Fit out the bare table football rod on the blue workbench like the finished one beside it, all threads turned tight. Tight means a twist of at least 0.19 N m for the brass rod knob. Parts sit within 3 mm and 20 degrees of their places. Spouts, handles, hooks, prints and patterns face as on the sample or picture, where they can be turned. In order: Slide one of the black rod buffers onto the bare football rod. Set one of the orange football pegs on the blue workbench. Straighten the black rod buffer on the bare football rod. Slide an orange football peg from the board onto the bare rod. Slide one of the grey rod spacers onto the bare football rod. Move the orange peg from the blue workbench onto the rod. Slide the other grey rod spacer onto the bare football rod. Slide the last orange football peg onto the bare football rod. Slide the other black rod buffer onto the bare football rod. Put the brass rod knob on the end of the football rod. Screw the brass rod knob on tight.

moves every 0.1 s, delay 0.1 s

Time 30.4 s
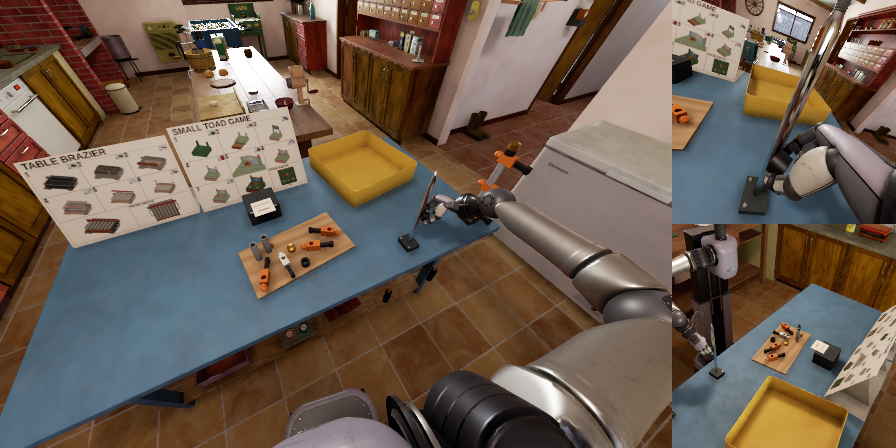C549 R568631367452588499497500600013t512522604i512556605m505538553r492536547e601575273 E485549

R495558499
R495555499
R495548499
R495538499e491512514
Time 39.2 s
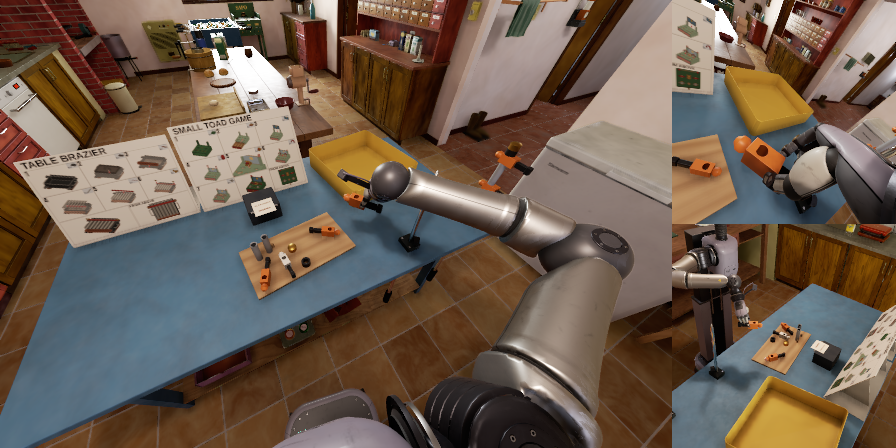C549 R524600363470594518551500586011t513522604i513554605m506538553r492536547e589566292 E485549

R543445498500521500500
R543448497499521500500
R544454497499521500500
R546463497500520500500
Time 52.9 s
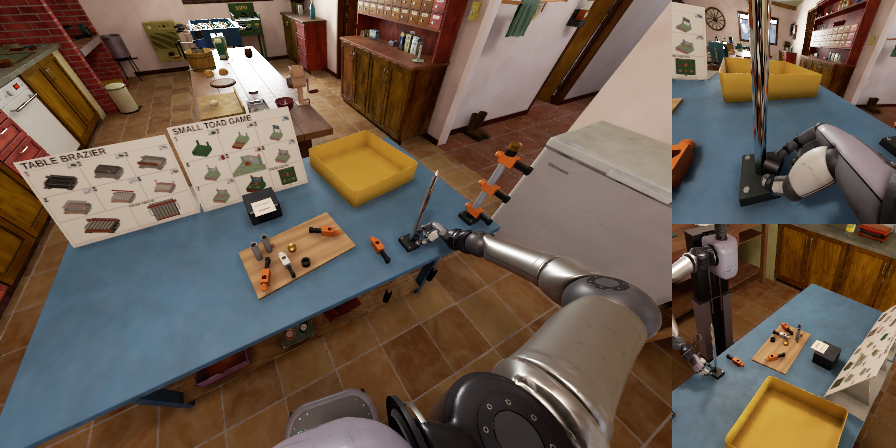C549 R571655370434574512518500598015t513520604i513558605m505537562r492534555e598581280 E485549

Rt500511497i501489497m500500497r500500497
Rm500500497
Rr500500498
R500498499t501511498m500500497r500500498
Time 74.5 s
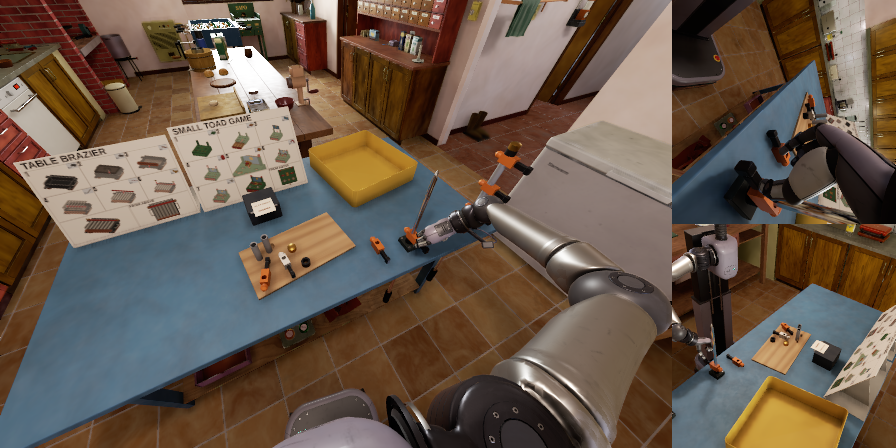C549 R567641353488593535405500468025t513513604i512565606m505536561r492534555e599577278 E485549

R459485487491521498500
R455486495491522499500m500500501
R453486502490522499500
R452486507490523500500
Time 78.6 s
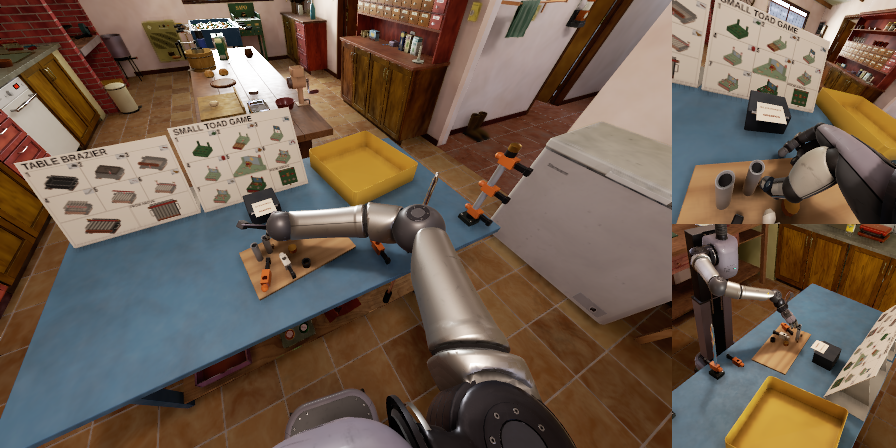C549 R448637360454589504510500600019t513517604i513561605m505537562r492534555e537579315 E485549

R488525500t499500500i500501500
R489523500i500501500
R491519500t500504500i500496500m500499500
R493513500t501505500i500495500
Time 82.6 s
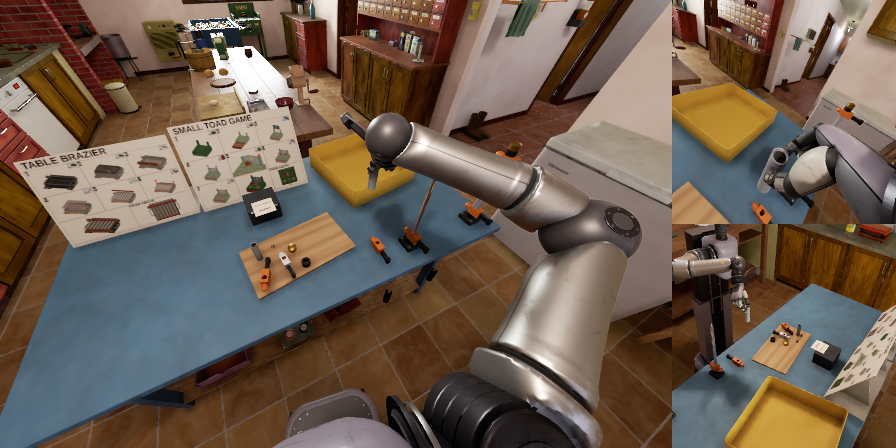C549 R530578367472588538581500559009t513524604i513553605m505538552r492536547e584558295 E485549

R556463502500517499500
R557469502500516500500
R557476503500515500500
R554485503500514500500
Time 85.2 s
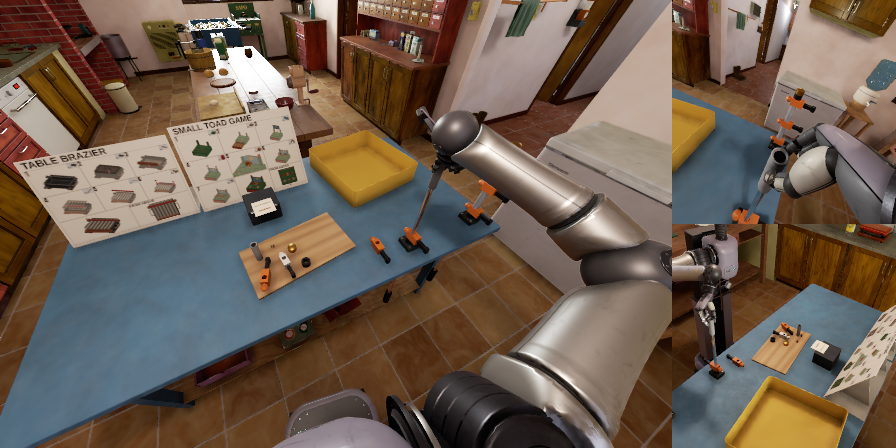C549 R566588369486588545596500529009t513524604i513553605m505538552r492536547e595565284 E485549

R499558499
R499559499
R499559499
R499558499
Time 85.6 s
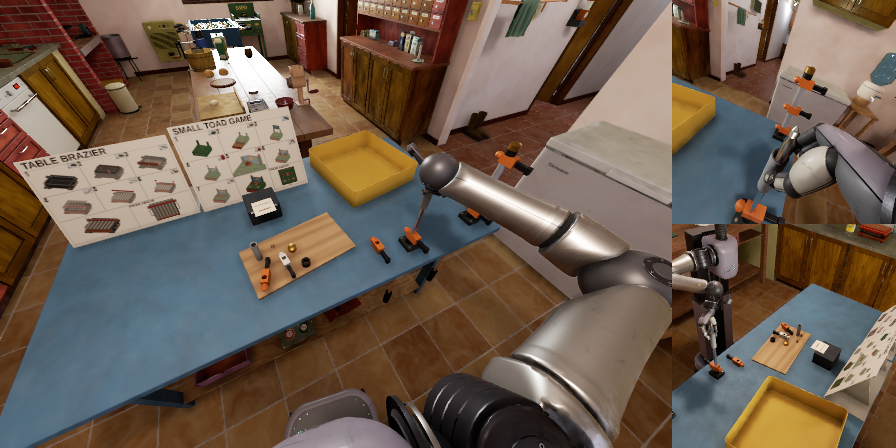C549 R566607369486588545596500529009t513524604i513553605m505538552r492536547e596569283 E485549

R499557499
R499555499e498513505
R499547499
R499537499
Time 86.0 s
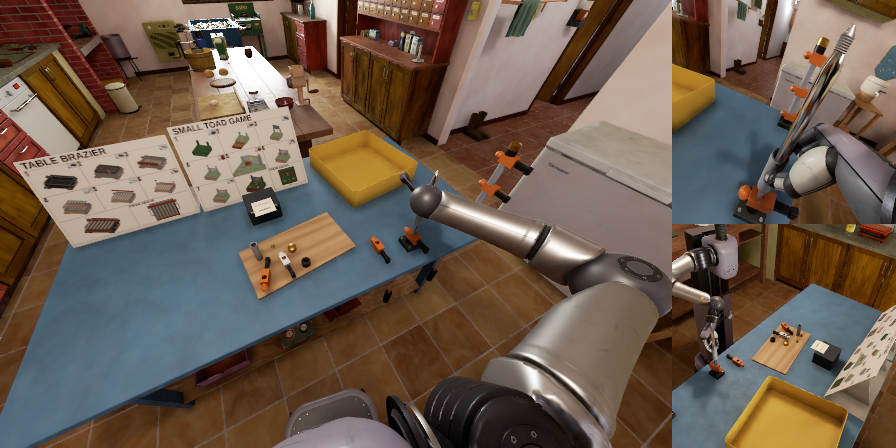C549 R566625369486589545596500529009t513524604i513553605m505538552r492536547e595573284 E485549

R499524499
R499514499
hold
R499503499
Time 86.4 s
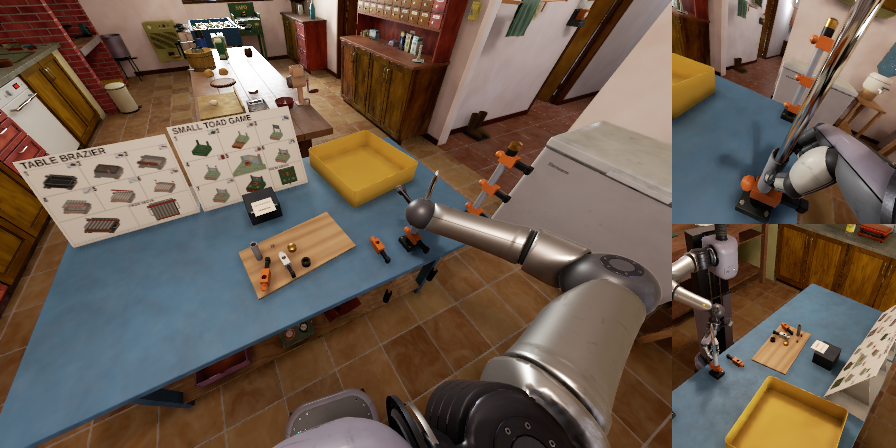C549 R566632369486588545596500529009t513524604i513553605m505538552r492536547e595574285 E485549

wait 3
Rt501506499i501495499
R499499500500499500500t499500500i500499500
Rt500498500i500501500
R500499499t500497500i500503500
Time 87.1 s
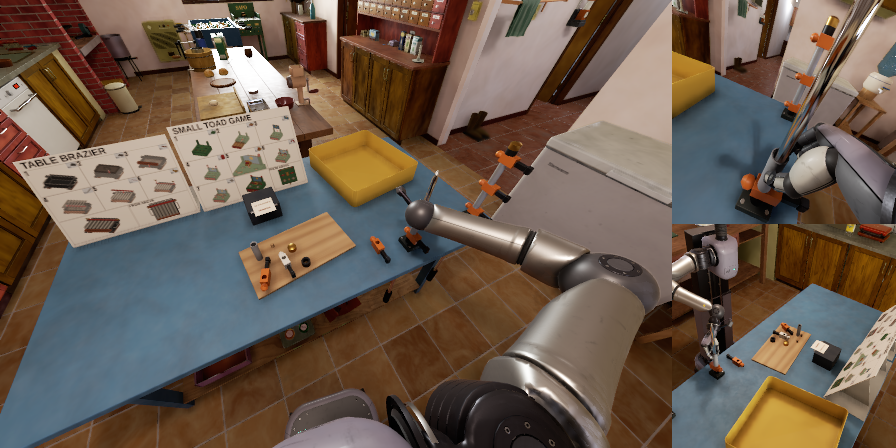C549 R566632369486588544595500530011t512523605i513554606m505538552r492536547e595574285 E485549

R501497496t500497500i500504500
R501494492t500493500i500508500m500499502r500499502
R502488485t500491500i500510500m500499506r500499504
R502485479m500498506r500499505
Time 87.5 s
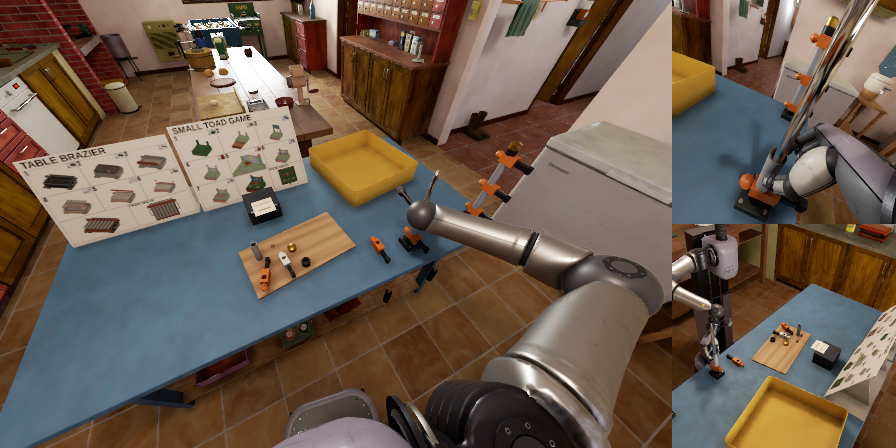C549 R566631368486588544595500530019t512518605i513561606m505538554r492535548e596574283 E485549

R495486476499500500500m500499506r500499505
R485490477498499499500m500500504r500499504
R467500482496497498500m500500503
R453508488495495498500
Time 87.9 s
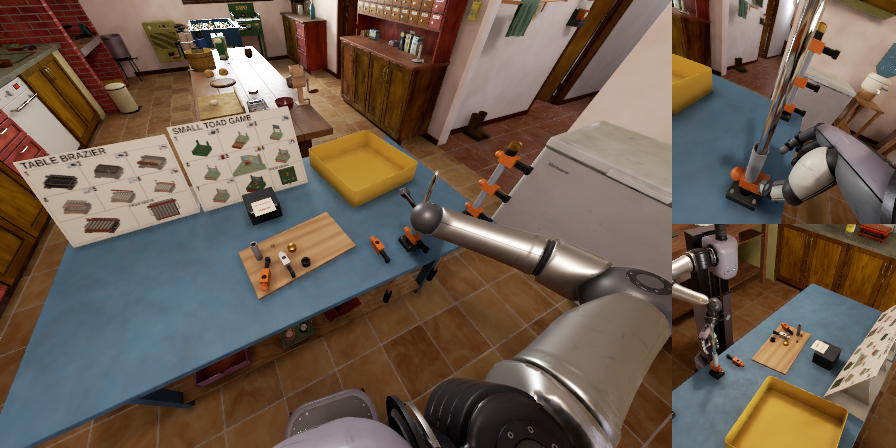C549 R564627361486589543595500531027t512512605i513566606m505536561r492534554e598574281 E485549

R444518493494494498500m500500501r500500501
R444525495494494498500e472502538
R453530496494494498500
R464532497495494498500
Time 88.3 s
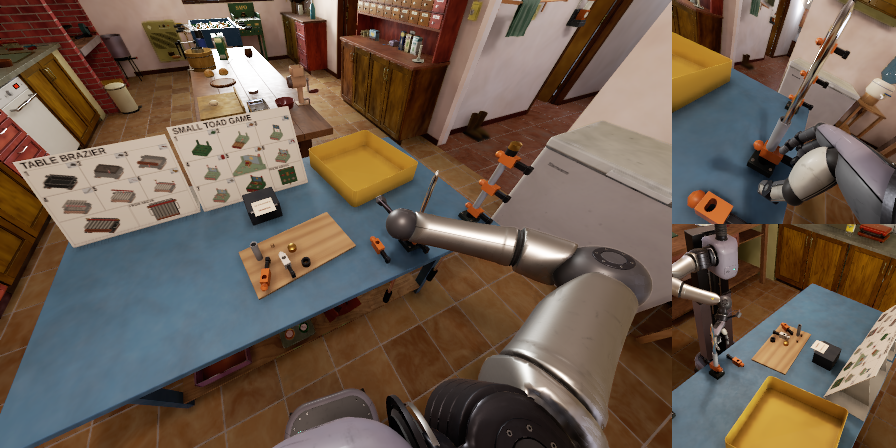C549 R548633358486592537593500537027t512512605i513566606m505536562r492534555e590574292 E485549

R479529498496495498500
R489522499497497499500
R496514499
R498507499499499500500
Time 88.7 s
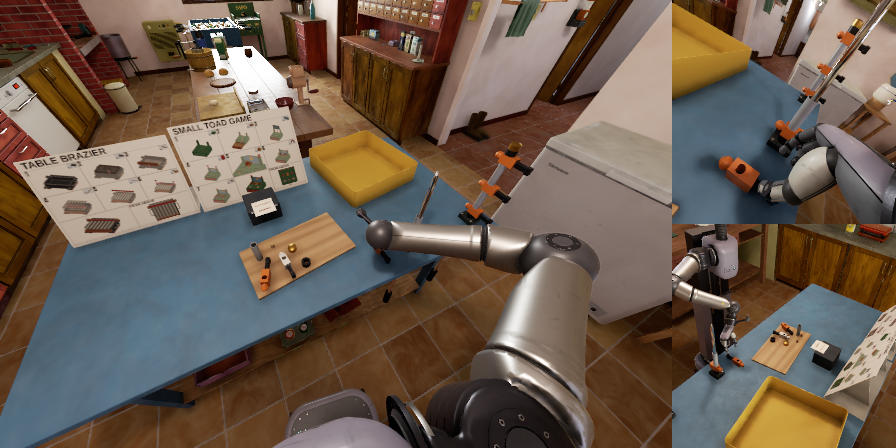C549 R541643357486594532591500541027t512512605i513566606m505536562r492534555e585576297 E485549

R499503499
hold
hold
hold
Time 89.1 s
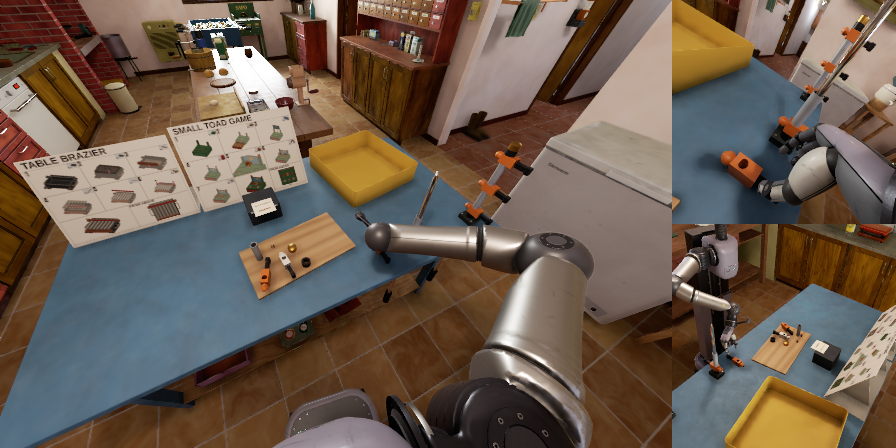C549 R540644357485594531591500542027t512512605i513566606m505536562r492534555e585576297 E485549

hold
R499503501t500504500i500496500
R498507502
R497515504
R497521506500499500500t500504499i500496499
R497526507t500501500i500499500
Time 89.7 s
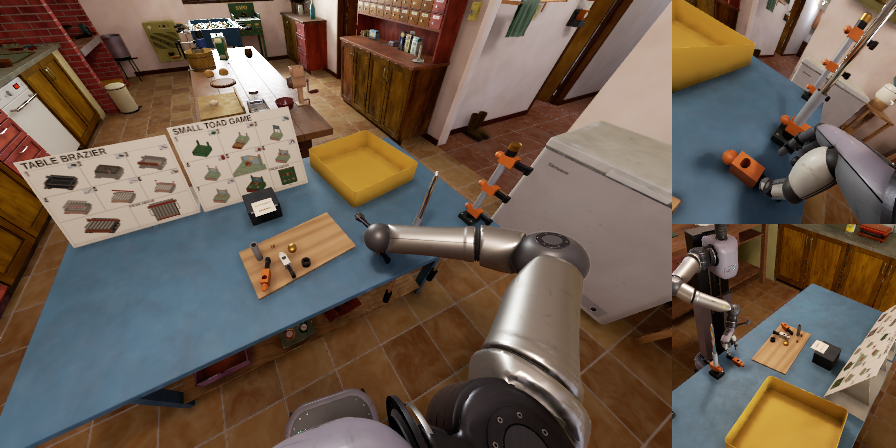C549 R540648358485594531591500542021t513516605i513563606m505536562r492534555e583577298 E485549

R496527507
R496524506i500501500
R497520505t500503500i500495500
R498514504t500505500
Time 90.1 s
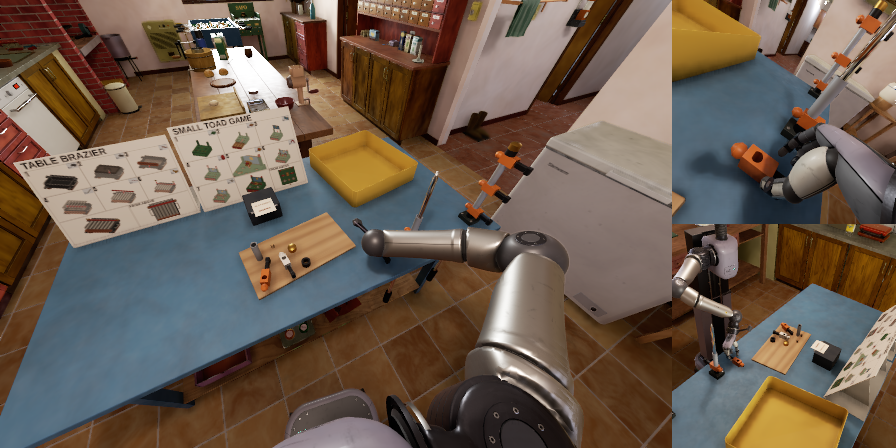C549 R539656361485594531591500543020t512516604i513562605m505536562r492534555e579580301 E485549

R498509502t500505500i500495500
Rt500504500i500494500
R499502500t500504500i500494500
Rt500499500i500499500
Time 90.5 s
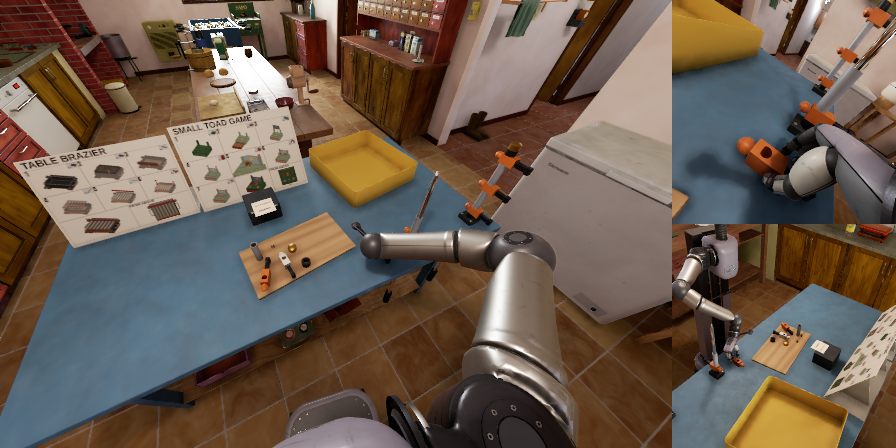C549 R539659362485594531590500543012t513521605i513556606m505536562r492534555e578581302 E485549

Rt500504499i500495498
Rt501509498i501491497m500500498r500500498
Rt501512497i502489497m500500497
Rt501512497r500500497
Rt501512497m500500497
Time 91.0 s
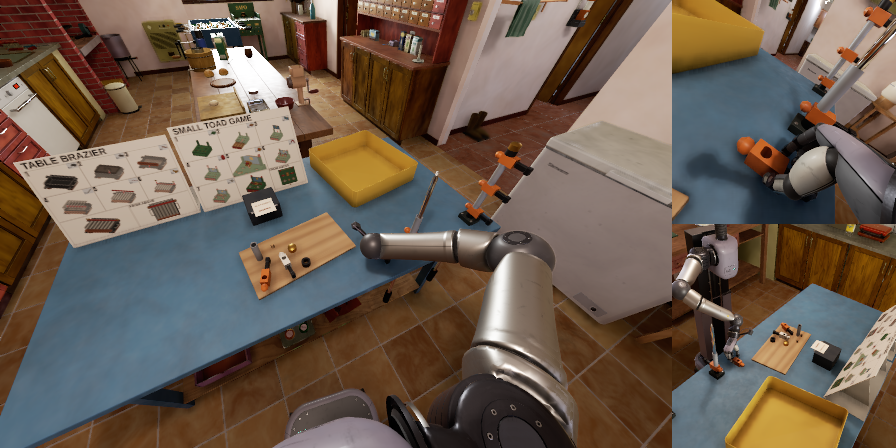C549 R539660362485594531590500543010t513522604i514554605m505536560r492534553e578581302 E485549

Ri501489497r500500498
Rm500500497r500500498
R499497499
R499493499m500500497r500500498
R499486499
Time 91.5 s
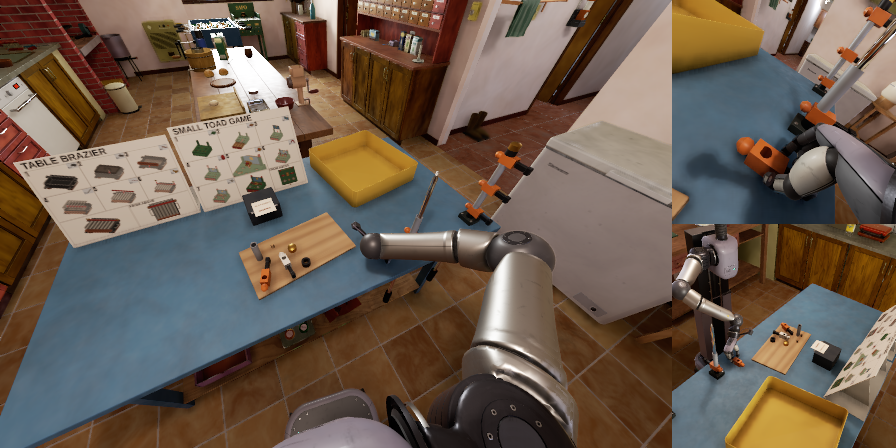C549 R539659362485594531590500543010t513522604i513554605m505537556r492534551e578581302 E485549

R500476500m500500498r500500498
R501465499e510490493
R503453500e514486490
R504443499m500501499r500501499e517484487
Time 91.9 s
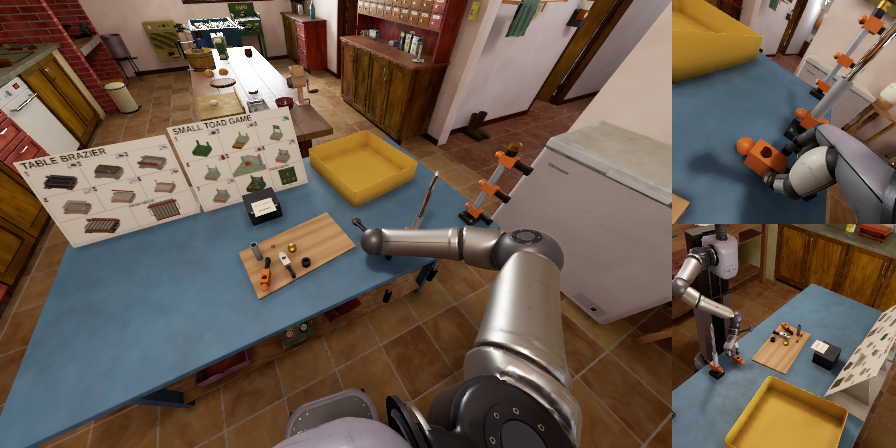C549 R539651362485594531591500543010t513522604i513554605m505537554r492534549e581578300 E485549

R506436500
R506432500
R507430500
R507430500r500501499
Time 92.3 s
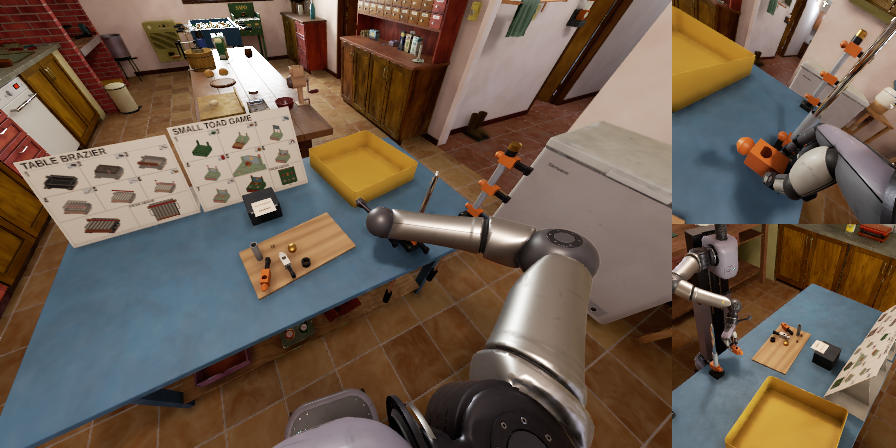C549 R541631362485594531590501543011t513522604i513554605m505538553r492535548e586571295 E485549

R507429500500501499500
R507430500
R507429500
R507430500e502486495
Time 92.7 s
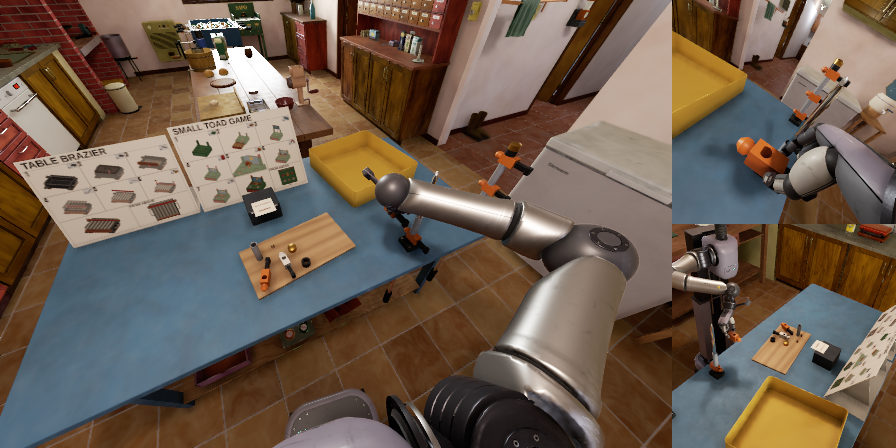C549 R544608362486594531591500542011t513522604i513554605m505538553r492536547e588564292 E485549

R508430500e500485496
R511435500
R516442500500501500500
R524455501
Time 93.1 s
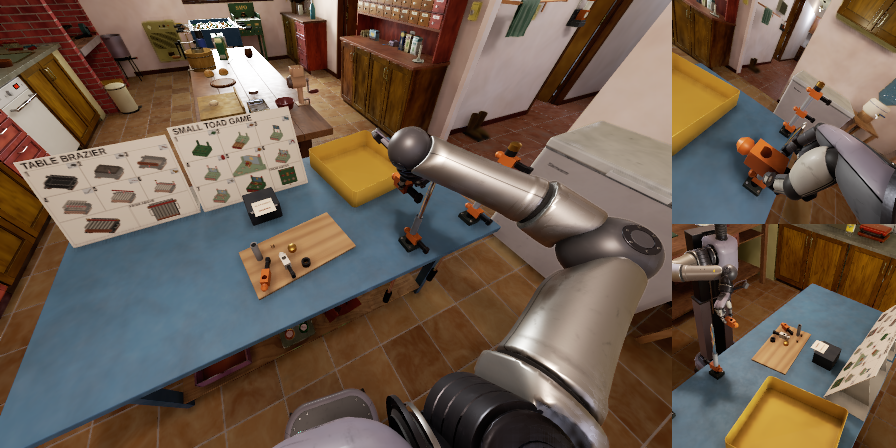C549 R547586363486594531591500542011t513522604i513554605m505538553r492536547e588559291 E485549

R534469503
R540482504
R543493504
R537498503
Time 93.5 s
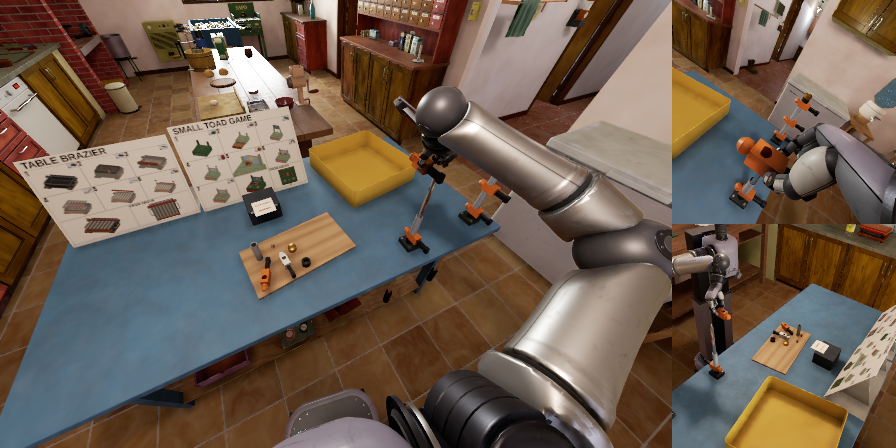C549 R558576364486594531591500541011t513522604i513554605m505538553r492536547e592559287 E485549

R528501503
R518500502
R509500501
hold
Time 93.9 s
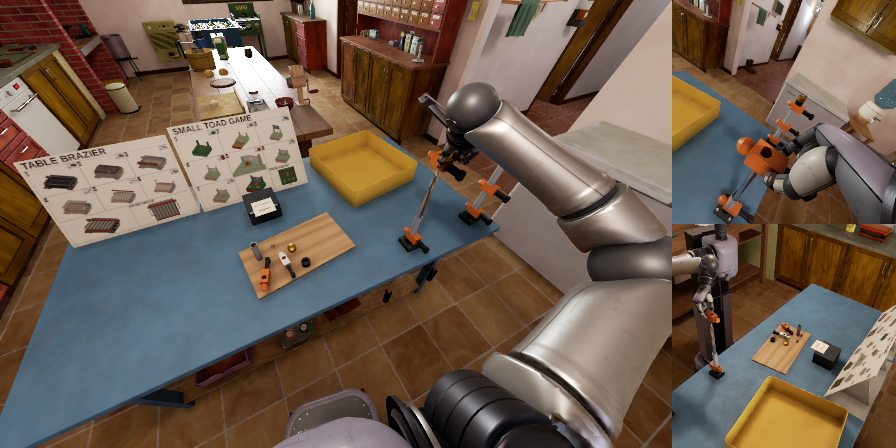C549 R567576365486594531591500541011t513522604i513554605m505538553r492536547e594561284 E485549

hold
hold
hold
R499501498500501500500
R499503498
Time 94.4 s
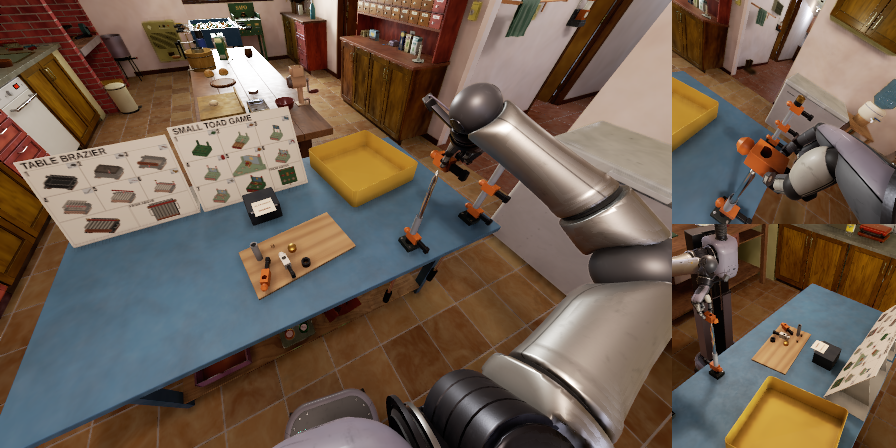C549 R568576365486594531591500541011t513522604i513554605m505538553r492536547e594561284 E485549

R499508498500501500500
R499512498
R499517498
R500520499
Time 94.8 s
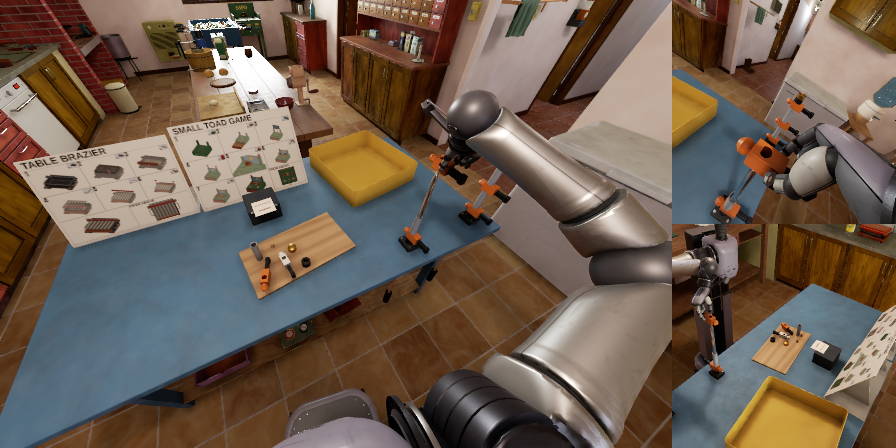C549 R568580365486594531592500540011t513522604i513554605m505538553r492536547e595562283 E485549

R500524499
R499528500
R499536499
R499544499
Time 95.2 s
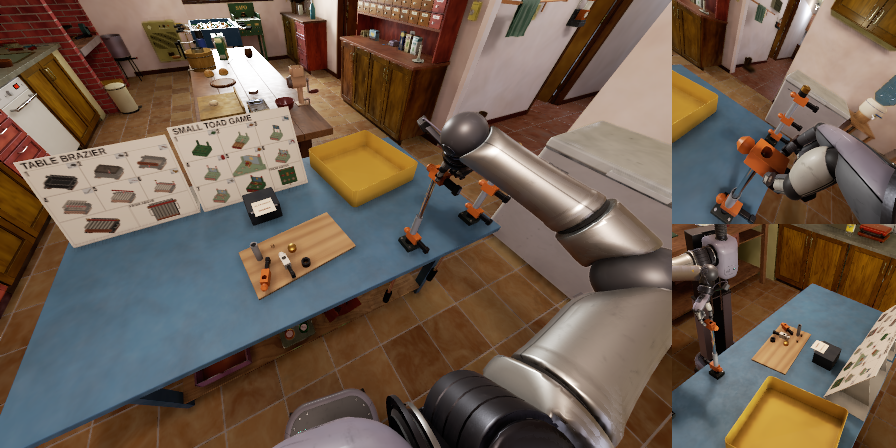C549 R568589365486594531592500540011t513522604i513554605m505538553r492536547e596565282 E485549

R499552499
R499556499
R499557499
R499555499
